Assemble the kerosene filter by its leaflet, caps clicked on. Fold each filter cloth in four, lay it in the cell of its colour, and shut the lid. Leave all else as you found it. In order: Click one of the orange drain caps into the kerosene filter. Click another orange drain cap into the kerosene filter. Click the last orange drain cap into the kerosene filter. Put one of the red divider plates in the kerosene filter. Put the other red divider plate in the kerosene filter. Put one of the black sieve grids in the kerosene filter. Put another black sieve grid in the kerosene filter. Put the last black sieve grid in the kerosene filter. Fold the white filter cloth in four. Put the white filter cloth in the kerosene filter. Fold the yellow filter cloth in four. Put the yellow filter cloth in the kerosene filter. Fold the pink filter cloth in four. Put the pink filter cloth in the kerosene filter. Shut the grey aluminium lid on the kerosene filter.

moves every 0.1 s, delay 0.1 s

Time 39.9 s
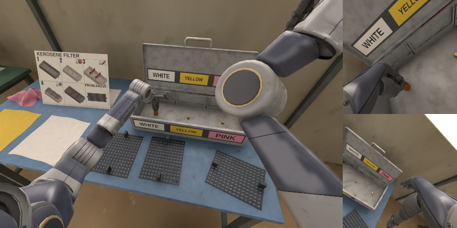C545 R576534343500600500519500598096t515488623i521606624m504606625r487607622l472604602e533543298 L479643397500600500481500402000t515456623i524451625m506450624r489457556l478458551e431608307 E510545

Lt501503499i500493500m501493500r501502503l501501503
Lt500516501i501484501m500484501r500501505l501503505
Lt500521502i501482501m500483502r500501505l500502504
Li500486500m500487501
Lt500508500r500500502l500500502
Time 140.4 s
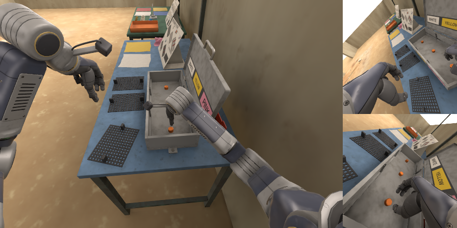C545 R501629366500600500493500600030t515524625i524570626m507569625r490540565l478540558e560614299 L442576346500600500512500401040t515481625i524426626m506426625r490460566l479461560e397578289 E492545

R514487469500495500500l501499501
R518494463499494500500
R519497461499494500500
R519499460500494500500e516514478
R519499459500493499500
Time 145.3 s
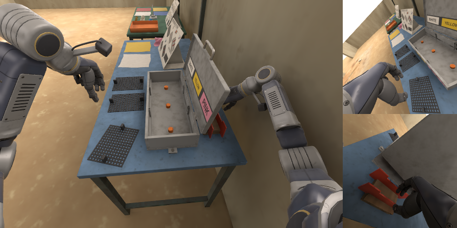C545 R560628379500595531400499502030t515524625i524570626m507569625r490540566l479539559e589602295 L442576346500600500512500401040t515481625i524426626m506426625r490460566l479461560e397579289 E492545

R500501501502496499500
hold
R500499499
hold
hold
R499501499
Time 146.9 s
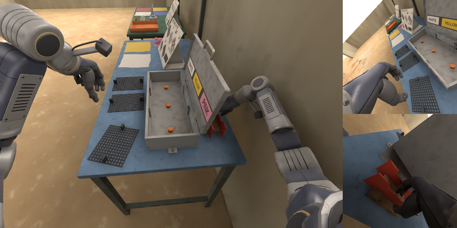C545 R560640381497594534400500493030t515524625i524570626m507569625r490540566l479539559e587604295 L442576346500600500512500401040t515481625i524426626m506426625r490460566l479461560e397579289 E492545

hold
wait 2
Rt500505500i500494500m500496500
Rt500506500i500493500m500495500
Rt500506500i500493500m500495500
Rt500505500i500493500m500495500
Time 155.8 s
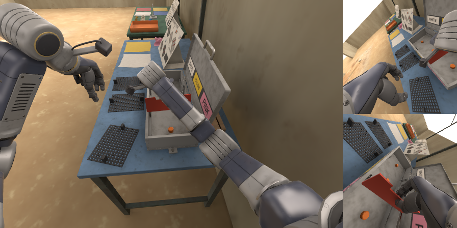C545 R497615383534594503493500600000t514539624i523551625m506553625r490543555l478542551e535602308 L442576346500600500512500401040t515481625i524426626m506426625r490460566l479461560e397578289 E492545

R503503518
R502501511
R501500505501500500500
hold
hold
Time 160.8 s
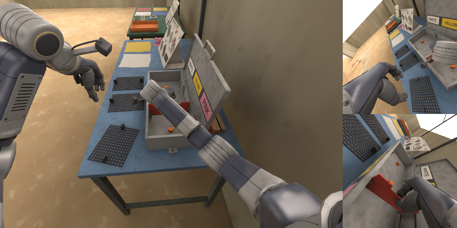C545 R498633391534594509500491600000t513539624i522551626m506553625r490543555l478542551e535606305 L442576346500600500512500401040t515481625i524426626m506426625r490460566l479461560e397578289 E492545

R501513499
R501511500
R501509500
R501506499
R501503499
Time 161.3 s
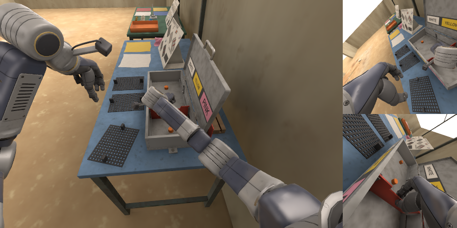C545 R498640391534594509500491600000t513538624i522551625m506553625r490543555l478542551e535608304 L442576346500600500512500401040t515481625i524426626m506426625r490460566l479461560e397578290 E492545

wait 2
R501500499t503511496i499493497m500496498
R500499499t501500500i500499500m500499500
Rt500498500i500501500m500501500
R500498499t500498500i500503500m500503500
R501495499t500497500i500504500m500504500
R501490499t501493500i499511500m500508500r500499502l500499501
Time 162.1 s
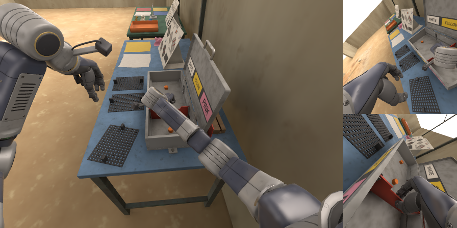C545 R498640391534594509500491600003t513536625i522553626m506555625r490543555l478542551e535608304 L442576346500600500512500401040t515481625i524426626m506426625r490460566l479461560e397578289 E492545

R501482498t501492500i500512500m500509500r500498506l501497503
R501476497t501495500i501509500r500499505l500498504
R502471494500499501500t501498500l501499506
R503470488i501501500r500499505e506496504
R504476477500498503500r500499505l501500504
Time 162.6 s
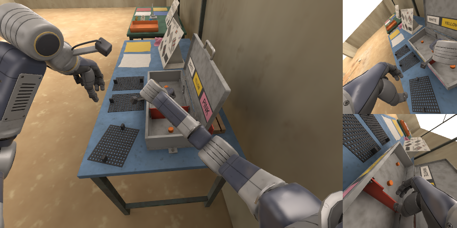C545 R498630389533594509500491600022t514528625i523565626m506565625r490541561l478540555e535606305 L442576346500600500512500401040t515481625i524426626m506426625r490460566l479461560e397578289 E492545

R505486466499498505500r500499503
R506493458499497505500r500500502
R507496455499497505500
R507497454499497506500
R507498454499497506500
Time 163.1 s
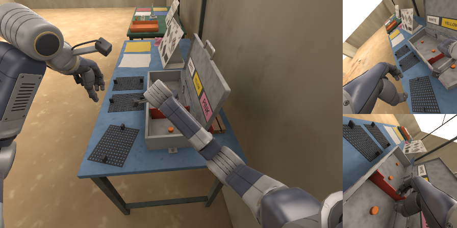C545 R499622371525596510496490599022t515528625i523565626m506565625r490540566l479540559e542615299 L442576346500600500512500401040t515481625i524426626m506426625r490460566l479461560e397578289 E492545

R509499455499496505500
R513499457499495505500
R519500459500493505500e518520472
R523501460500491505500e520521467
R525502460500491506500e517521460
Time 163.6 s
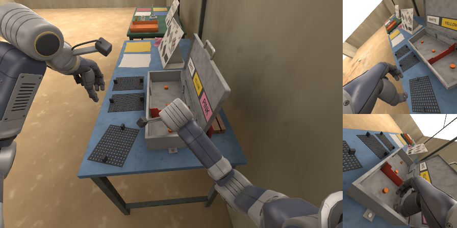C545 R505621348514598512487489599022t515528625i523565626m506565625r490540566l479540559e549627285 L442576346500600500512500401040t515481625i524426626m506426625r490460566l479461560e397578289 E492545

R527502462500491505500
R529503465500490504500
R531503469500489504500
R536503477500488503500
R540503485500487501500
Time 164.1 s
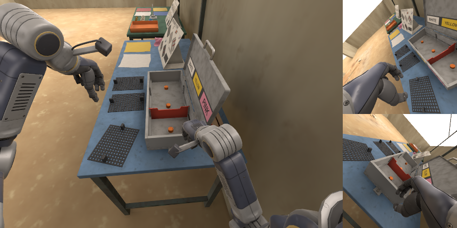C545 R518623329502599515470486594022t515528625i523565626m506565625r490540566l479540559e554637260 L442576346500600500512500401040t515481625i524426626m506426625r490460566l479461560e397578290 E492545

R543503491500485500500
R544503493500485499500
R543504495500485499500
R541504499500485500500
R535502509502485500500
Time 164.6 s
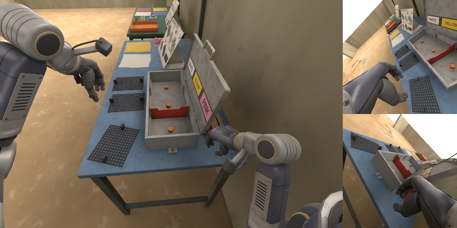C545 R541625323497599515446486583022t515528625i523565626m506565625r490540566l479540559e553638250 L442576346500600500512500401040t515481625i524426626m506426625r490460566l479461560e397579290 E492545

R528501520503485500500
R521501530503486500500
R516501535504487500500
R511501533504488500500
R508500526503491501500
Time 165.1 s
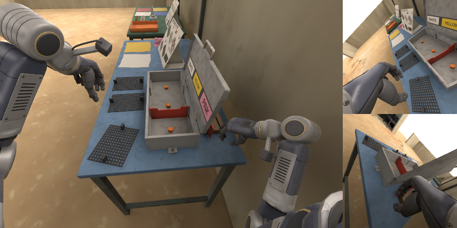C545 R556626335492598518426481565022t515528625i523565626m506565625r490540566l479540559e564635262 L442576346500600500512500401040t515481625i524426626m506426625r490460566l479461560e397579290 E492545

R505500517502494500500
R503500509502497500500
R501500504
hold
R500499499
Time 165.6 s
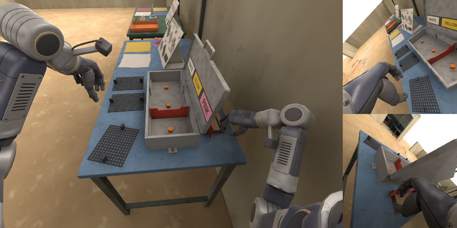C545 R559626344489597521420479556022t515528625i523565626m506565625r490540566l479540559e568632268 L442576346500600500512500401040t515481625i524426626m506426625r490460566l479461560e397578290 E492545

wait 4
R499500499
hold
hold
hold
R499499501500498500500
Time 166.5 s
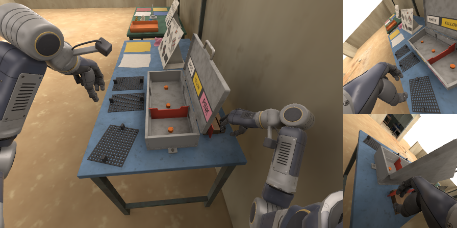C545 R558626344489597521420479556022t515528625i523565626m506565625r490540566l479540559e568632268 L442576346500600500512500401040t515481625i524426626m506426625r490460566l479461560e397578290 E492545

R498500504501497500500
R497501509502495500500
R496501514503493500500
R495501520504491500500
R494502525505489501500
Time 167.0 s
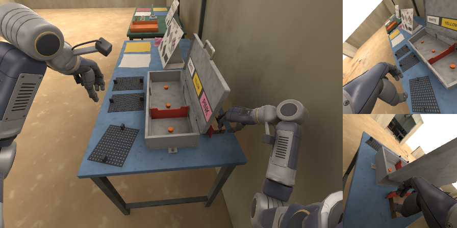C545 R557626349487597522416478550022t515528625i523565626m506565625r490540566l479540559e569631271 L442576346500600500512500401040t515481625i524426626m506426625r490460566l479461560e397578290 E492545

R493502527506488501500e510488518
R493502527506488501500
R493502525506488501500
R493502524506488501500
R494502522506488501500
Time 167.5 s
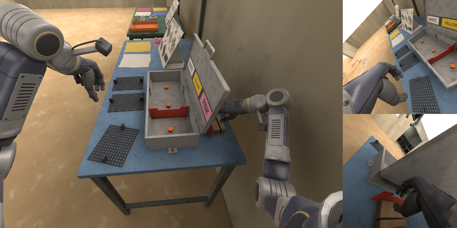C545 R553628365480594529407472525022t515528625i523565626m506565625r490540566l479540559e574624281 L442576346500600500512500401040t515481625i524426626m506426625r490460566l479461560e397578289 E492545

R494503519505487501500
R495503516504487502500
R495503514504487502500
R495503513505487502500
R495504513504488502500
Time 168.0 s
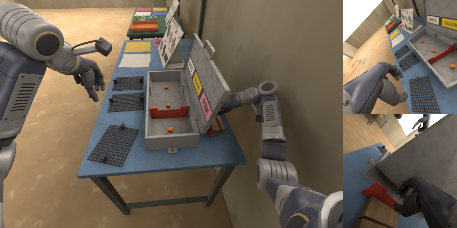C545 R550630375469590530405468499022t515528625i523565626m506565625r490540566l479540559e576615292 L442576346500600500512500401040t515481625i524426626m506426625r490460566l479461560e397578289 E492545

R496503511503490501500
R497502508503492501500
R498501505502494501500
R499500502501496500500
hold
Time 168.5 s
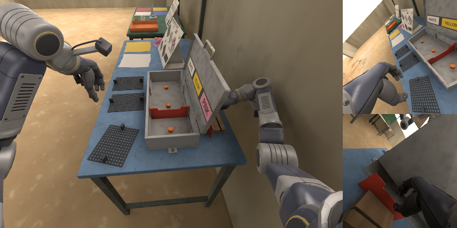C545 R548631380462588529408466482022t515528625i523565626m506565625r490540566l479540559e575606301 L442576346500600500512500401040t515481625i524426626m506426625r490460566l479461560e397578289 E492545

hold
R499500499
R498501499
R497502499
R497503499501501501500
R496505499
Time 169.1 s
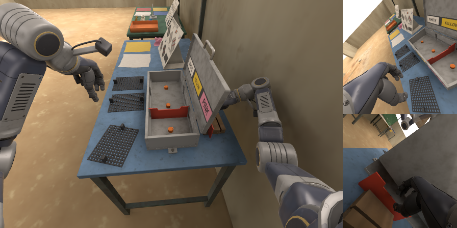C545 R547632381462588529408467481022t515528625i523565626m506565625r490540566l479540559e575605301 L442576346500600500512500401040t515481625i524426626m506426625r490460566l479461560e397578289 E492545

R495507499
R495508499m501501500
R495508498
R496509498m501503501
R497509498
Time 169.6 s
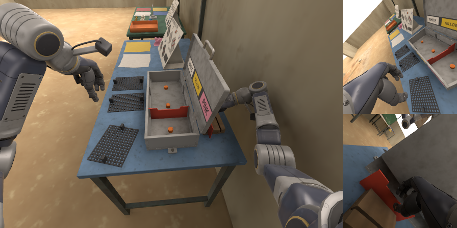C545 R546636381462587530408466482022t515528625i523565626m506563625r490540566l479540559e574607300 L442576346500600500512500401040t515481625i524426626m506426625r490460566l479461560e397578289 E492545

R498507499
R498505499m500503500
R499504499
hold
Rm499502500
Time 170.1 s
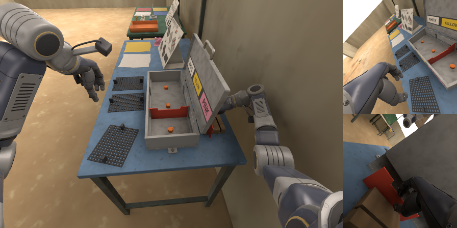C545 R545640381461587530408466482023t515528625i523565626m507566625r490540566l479540559e573608300 L442576346500600500512500401040t515481625i524426626m506426625r490460566l479461560e397578289 E492545

hold
Rm499501500
hold
Rt500505500i501495500m500497501
Rt500506500i501494500m500496500
Rt500506500i500494500m500495500
Rt500506500i500493500m500494500
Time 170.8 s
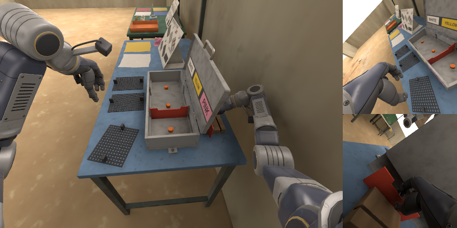C545 R545640381462587530408466481014t515532625i524561626m506563626r490540566l479540559e573608300 L442576346500600500512500401040t515481625i524426626m506426625r490460566l479461560e397578289 E492545

Rt500505500i500494500m500495500
Rt500505500i500493500m500495500
Rt500505500i500494500m500494500
Rt500501500i499498499m500495500
Rt501505499i499495499m500499500
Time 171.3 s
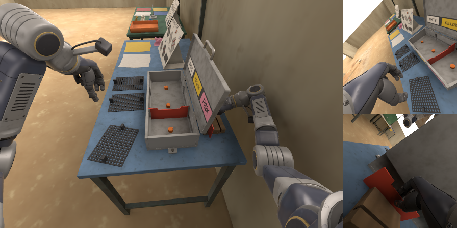C545 R545640381462587530408466482003t514536626i525554627m506554626r490540566l479540559e573608300 L442576346500600500512500401040t515481625i524426626m506426625r490460566l479461560e397578289 E492545

Rt502514496i498493498m500498498r500500499
Rt503522492i498491496m500495496r500500497l500500498
Rt503526490i497488495m500492495
Rt503524490r500500497l501500497
R499499498m499492496r500500497
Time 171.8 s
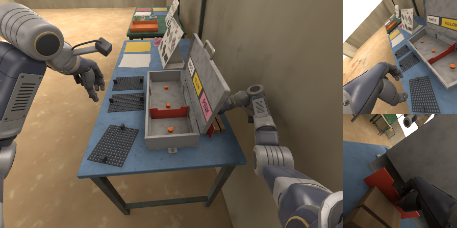C545 R546640381462588530408466482000t515539625i525552626m507553625r490540563l478540557e573608300 L442576346500600500512500401040t515481625i524426626m506426625r490460566l479461560e397578289 E492545

Rr500500497l501501498
Rr500500497l500500498
hold
Rt503522491r500501497l500500498
hold
R500498499
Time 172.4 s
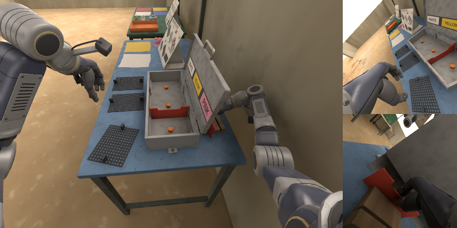C545 R545640381462588530408466482000t515539625i525552626m506554625r490540559l479540553e573608300 L442576346500600500512500401040t515481625i524426626m506426625r490460566l479461560e397578289 E492545

R500496499r500501498l500501498
R501494499
R501492498
R501492498r499502499l500501499
R501492499
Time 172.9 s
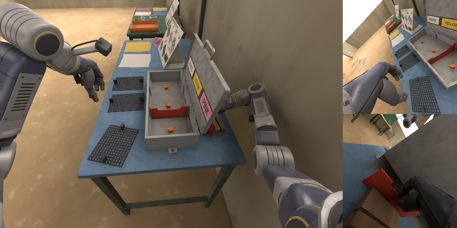C545 R546638380462588530408466482000t515539625i525552626m506554625r490541556l478541551e574608300 L442576346500600500512500401040t515481625i524426626m506426625r490460566l479461560e397578289 E492545

R501491499
R501491499
R502492499
R502493499
R502494499
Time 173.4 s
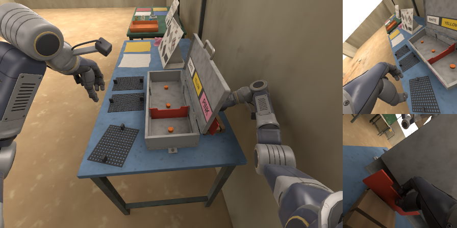C545 R547634381462588530408466482000t515539625i525552626m506554625r490543556l478542551e574607301 L442576346500600500512500401040t515481625i524426626m506426625r490460566l479461560e397578289 E492545

R501496499
R501497498
hold
hold
hold
R500499498500501499500
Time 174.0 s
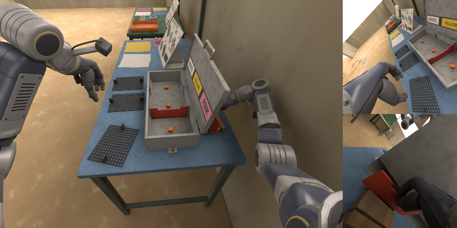C545 R547633381462587530408466482000t515539625i525552626m506554625r490543556l478542551e575606301 L442576346500600500512500401040t515481625i524426626m506426625r490460566l479461560e397578289 E492545

R501498496500502498500
R504496494500505496500
R507494491500507495500
R509493488500509493500
R510493485499511492500
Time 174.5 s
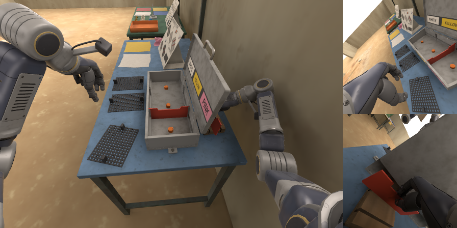C545 R550632378470590533404472490000t515539625i525552626m506554625r490543556l478542551e575610297 L442576346500600500512500401040t515481625i524426626m506426625r490460566l479461560e397578289 E492545

R510494480499513493500
R509495475500514495500e503521473
R509495471500515497500
R509495469500515499500
R509496468500516499500
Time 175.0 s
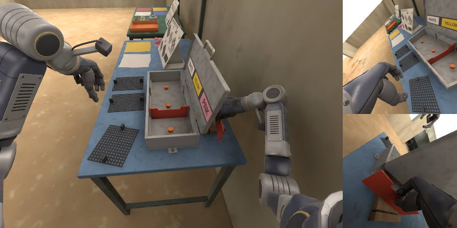C545 R556629366489592537403482516000t515539625i525552626m506554625r490543556l478542551e576622283 L442576346500600500512500401040t515481625i524426626m506426625r490460566l479461560e397579289 E492545

R508496468499516498500
R506496469499515499500
R504497469500515500500
R503498470500516500500
R502498471500516500500
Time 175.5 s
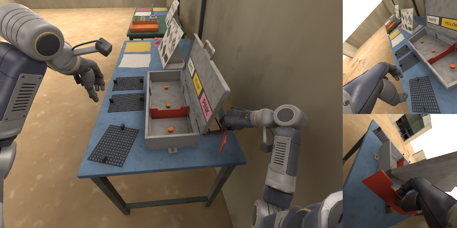C545 R560628349502593538412483544000t515539625i525552626m506554625r490543556l478542551e569632267 L442576346500600500512500401040t515481625i524426626m506426625r490460566l479461560e397579289 E492545

R501498471500515500500
R499498472499515500500
R495498476499516500500
R490498479500516500500
R485498483501515500500
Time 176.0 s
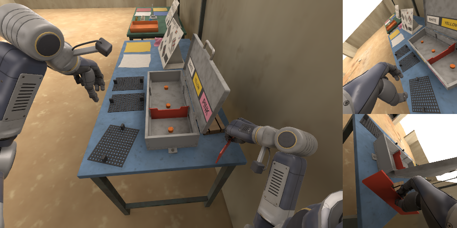C545 R559627335513593535429484569000t515539625i525552626m506554625r490543556l478542551e557638253 L442576346500600500512500401040t515481625i524426626m506426625r490460566l479461560e397579290 E492545

R481498486501515500500t504523491
R479498487500516500500
R478498487501516500500
R478498488501515501500
R478498488501515501500
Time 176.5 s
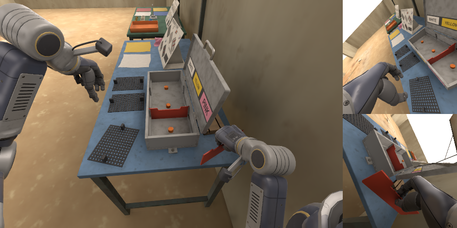C545 R548627328523592532452482586000t515539625i525552626m506554625r490543556l478542551e547639239 L442576346500600500512500401040t515481625i524426626m506426625r490460566l479461560e397579290 E492545

R476498491501514500500
R472497493501512500500
R468497495501511500500
R465497497501510501500
R465497498501509501500
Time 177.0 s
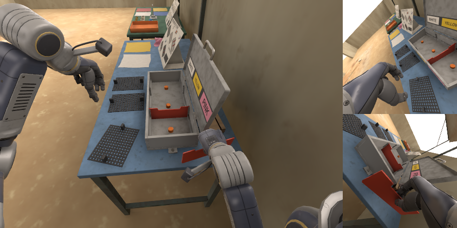C545 R532625324529592527473480594000t515539625i525552626m506554625r490543556l478542551e549638237 L442576346500600500512500401040t515481625i524426626m506426625r490460566l479461560e397579290 E492545

R467497498501509500500
R471497498501508500500
R477497499501506501500e500495541
R485497499501504501500
R491498498500502500500
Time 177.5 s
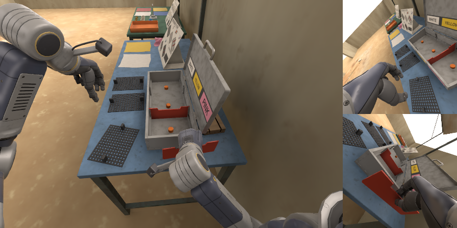C545 R517624324532591525487478597000t515539625i525552626m506554625r490543556l478542551e553637259 L442576346500600500512500401040t515481625i524426626m506426625r490460566l479461560e397578290 E492545

R496499498500501500500
hold
hold
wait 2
R501500500
hold
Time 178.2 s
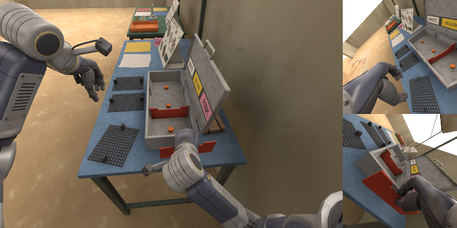C545 R515623324533591525488477597000t515539625i525552626m506554625r490543556l478542551e552636263 L442576346500600500512500401040t515481625i524426626m506426625r490460566l479461560e397578290 E492545

R501500499
hold
Rt505523491
hold
B499502498
